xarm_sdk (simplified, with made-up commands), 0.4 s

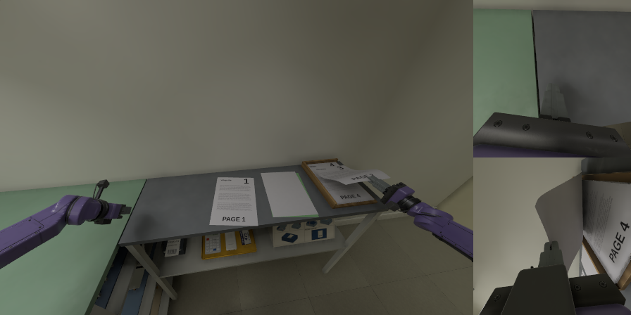R 544 -674 1021, 99 17 -1, -1 0 -100, 2. L 592 376 949, 55 -15 -82, -26 -96 0, 0. Base. Camera 136 -13 1508, 80 -12 -59, -15 -99 0
right.set_servo_cartesian([543.6, -673.5, 1020.9, -90.5, -0.2, -80.2])
right.set_gripper_position(15)
left.set_servo_cartesian([592.3, 376.1, 949.2, -180.0, -35.0, -15.4])
left.set_gripper_position(0)
base.move(0.0, 0.0, 0.0)

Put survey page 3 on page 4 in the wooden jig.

right.set_servo_cartesian([495.7, -672.6, 922.6, -94.0, 0.1, -79.7])
right.set_gripper_position(3)
left.set_servo_cartesian([592.3, 376.0, 949.2, -180.0, -35.0, -15.4])
base.move(0.0, -0.1, 0.0)
